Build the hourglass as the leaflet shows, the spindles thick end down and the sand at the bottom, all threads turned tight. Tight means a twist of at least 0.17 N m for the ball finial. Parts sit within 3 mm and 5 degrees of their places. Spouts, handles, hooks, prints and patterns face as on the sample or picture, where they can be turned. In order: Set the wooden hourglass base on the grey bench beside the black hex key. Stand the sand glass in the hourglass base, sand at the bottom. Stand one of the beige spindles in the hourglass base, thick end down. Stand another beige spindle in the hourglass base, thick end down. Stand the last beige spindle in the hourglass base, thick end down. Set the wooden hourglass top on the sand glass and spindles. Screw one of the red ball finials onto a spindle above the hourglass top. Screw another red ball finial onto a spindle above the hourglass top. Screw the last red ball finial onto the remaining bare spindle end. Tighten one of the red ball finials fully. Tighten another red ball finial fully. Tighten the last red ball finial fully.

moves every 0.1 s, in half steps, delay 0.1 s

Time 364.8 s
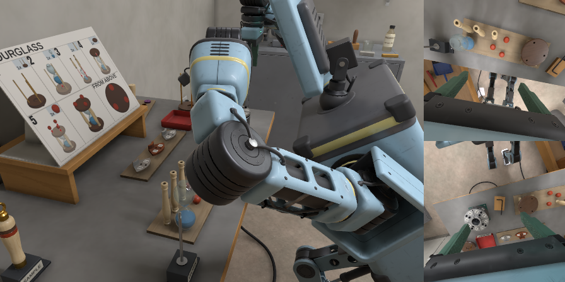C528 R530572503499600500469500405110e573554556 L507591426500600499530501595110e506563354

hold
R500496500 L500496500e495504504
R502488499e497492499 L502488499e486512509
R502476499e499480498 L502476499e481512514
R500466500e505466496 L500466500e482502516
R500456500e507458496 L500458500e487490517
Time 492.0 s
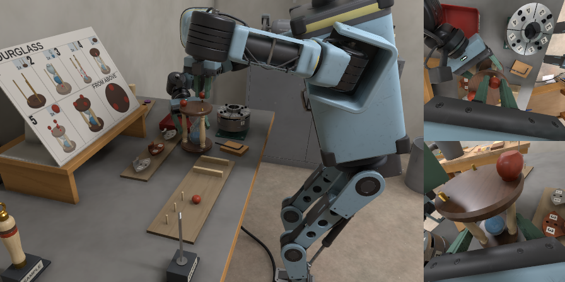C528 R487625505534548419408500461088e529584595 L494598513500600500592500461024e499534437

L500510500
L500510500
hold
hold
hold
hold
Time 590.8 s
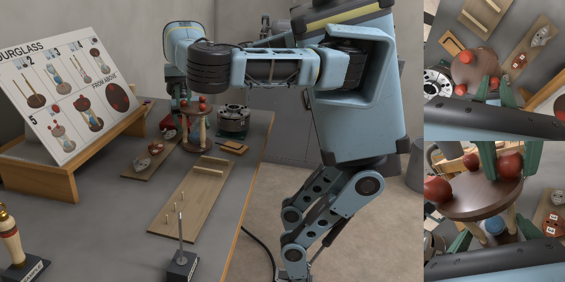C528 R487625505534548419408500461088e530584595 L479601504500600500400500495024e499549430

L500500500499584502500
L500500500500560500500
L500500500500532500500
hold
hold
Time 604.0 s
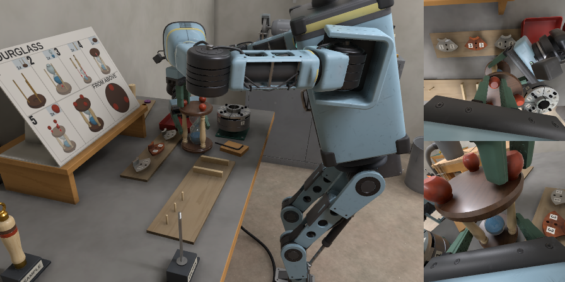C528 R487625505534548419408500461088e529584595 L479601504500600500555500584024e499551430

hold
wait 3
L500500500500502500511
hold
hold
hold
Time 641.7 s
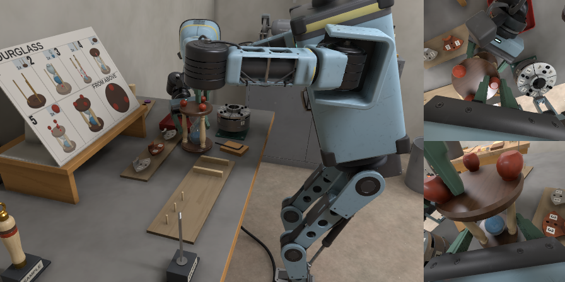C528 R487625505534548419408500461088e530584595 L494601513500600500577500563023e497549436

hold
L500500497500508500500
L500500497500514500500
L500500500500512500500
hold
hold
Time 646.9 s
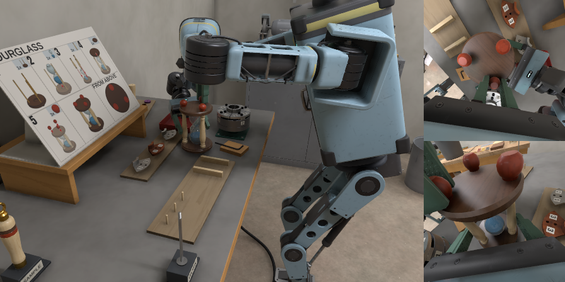C528 R487625505534548419408500461088e530584595 L494601513500600500459500591024e498547436

L500500500499612502500
L500500500500610500500e500500500
L500502500500608500500
L500500500500598500500
L500500500499580502500
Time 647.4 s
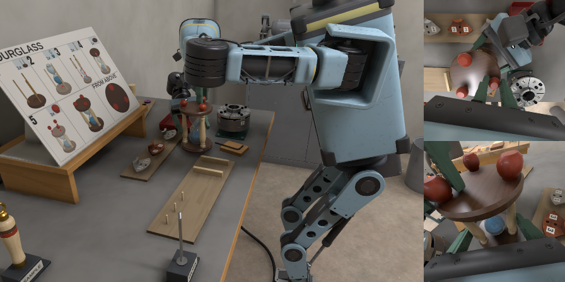C528 R487625505534548419408500461088e530584595 L494601513500600500556500583024e497548436

L500500500499548502500
L500500500500518500500
hold
hold
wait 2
L500500500500504500500
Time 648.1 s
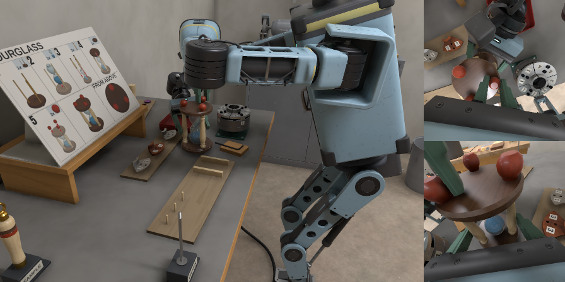C528 R487625505534548419408500461088e530584595 L494601513500600500578500563023e497549437

L500500500500508500500
L500500500500508500500
hold
hold
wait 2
L500500500500506500500
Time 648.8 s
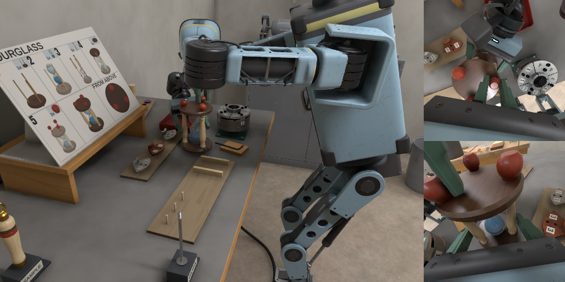C528 R487625505534548419408500461088e530584595 L494601513500600500580500560023e497549437

L500500500500508500500
L500500500500506500500
L500500500500504500500
hold
hold
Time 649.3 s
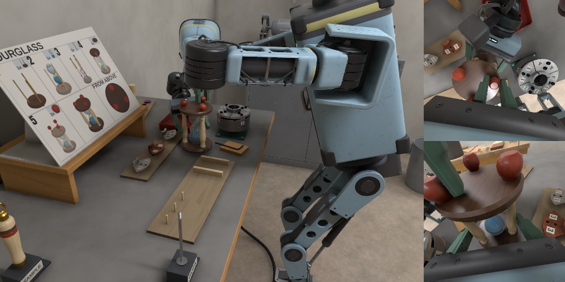C528 R487625505534548419408500461088e530584595 L494601513500600500582500557023e497549437

hold
hold
hold
L500500500500502500511
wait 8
L500494500
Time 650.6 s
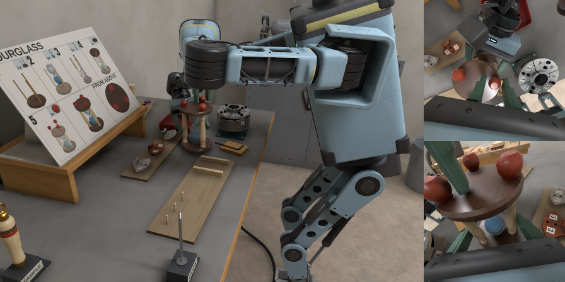C528 R487625505534548419408500461088e530584595 L494601513500600500583500556034e497549437

L500484500500498500500
L500474500500492500500
L501468498500482500500
L501468496500452500500e502474497
L500472493500422500500e504474495
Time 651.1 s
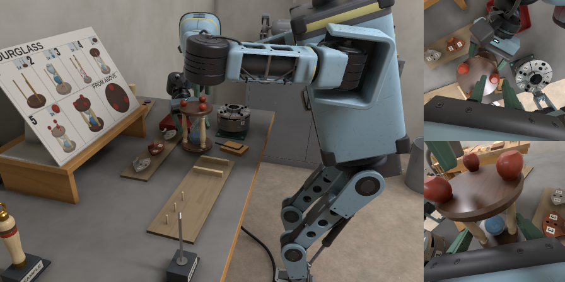C528 R487625505534548419408500461088e530584595 L494595513500600500576500565034e497547437

L499478487500408500500e505480486
L501482481501406498500e506486482
L501490476501406498500e507490478
L502494474500406500500e508488476
L502496474500406500500e509488474
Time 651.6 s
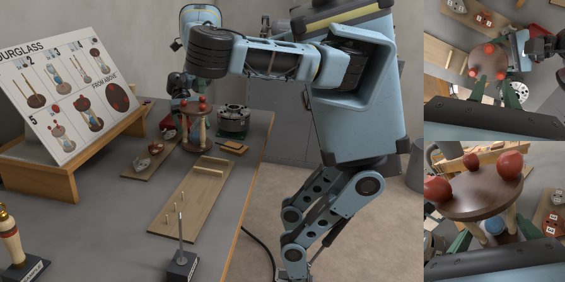C528 R487625505534548419408500461088e530584595 L494590508500600500499500600034e499541433

L502500474501406498500e509490474
L500502473501406498500e510492470
L500502473501406498500e509496474
L500502473500406500500e511490476
L502504474500406500500
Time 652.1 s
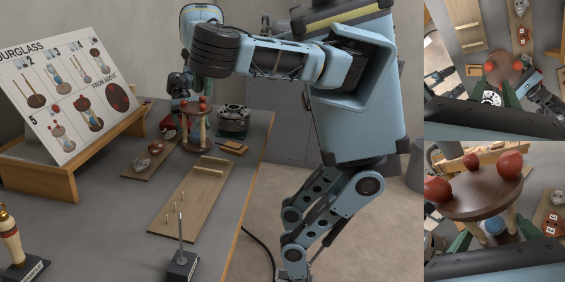C528 R487625505534548419408500461088e530584595 L494590501500600500421500562034e501539425

L502506477500410500500
L501508478501416498500
L499510484500438500500
L500512493500462500500
L501508498500482500500
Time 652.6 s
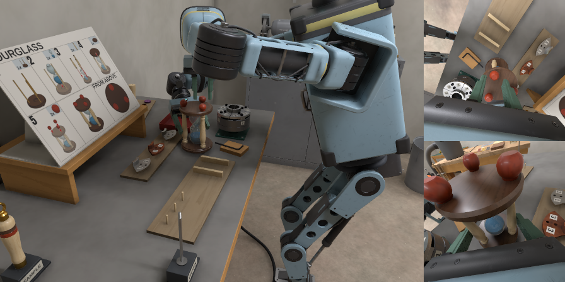C528 R487625505534548419408500461088e530584595 L494593496500600500400500494034e504538419

hold
hold
hold
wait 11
L500508500
L497516500
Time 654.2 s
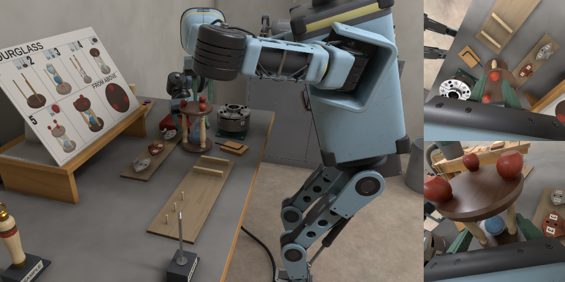C528 R487625505534548419408500461088e530584595 L495593495500600500401500490034e504539419

L497526500
L500530500e498510503
L500526500e499506502
L500518500
L500510500
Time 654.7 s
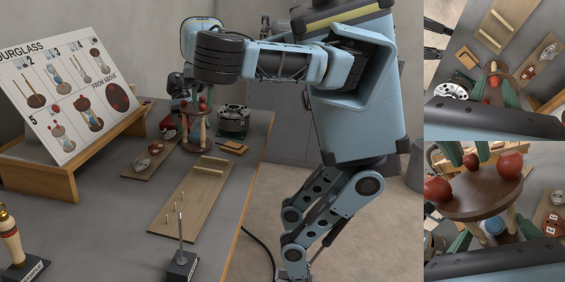C528 R487625505534548419408500461088e530584595 L494600496500600500401500489034e503541419

hold
hold
L500500500500500500480
hold
hold
hold
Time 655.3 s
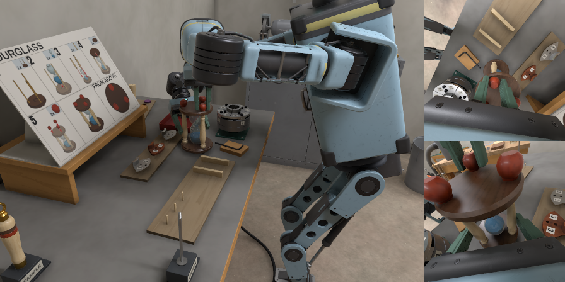C528 R487625505534548419408500461088e530584595 L494601496500600500401500490024e503542419

hold
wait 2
L500500500500524500500
L500500500500554500500
L500500500500582500500
L500500500499600502500e499502502
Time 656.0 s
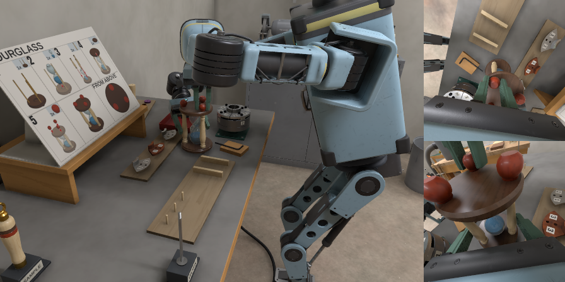C528 R487625505534548419408500461088e530584595 L494601496500600500401500517024e503542419

L500500500499608502500
L500500500500608500500
L500500500500592500500
L500500500500568500500
L500500500499538502500
